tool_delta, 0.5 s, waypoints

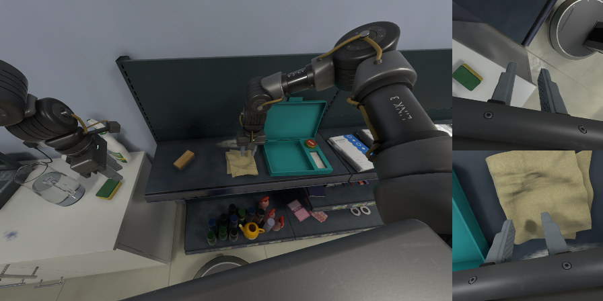R 98 515 438, 0 100 0, -99 0 -10, 36. L -334 391 255, 13 99 6, 44 0 -90, 30. Base. Head -12 49. Camera 577, 0 75 66, 100 0 0

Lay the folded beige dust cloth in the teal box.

R501492547500500500500 L502501499500500500500 B500500500
